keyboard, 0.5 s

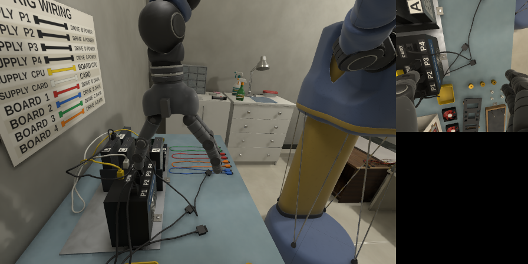R -31 228 339, 12 99 -1, 99 -12 -7, 152, tips 0 -92 177, 15 91 178, -15 90 178. Base. Camera 1231, 3 41 91, 100 -7 0

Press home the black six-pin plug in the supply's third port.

> a8 r28 w7 x1 thumb 0 -1 -1
